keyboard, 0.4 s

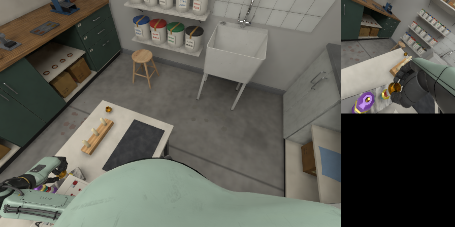R -517 732 166, 0 100 0, 11 0 99, 28, tips 19 32 149, 32 79 150, 8 80 150, -13 51 68. Base. Camera 878, 0 83 56, 100 0 0

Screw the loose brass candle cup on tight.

> z7 index -1 0 0 ring 0 -2 10
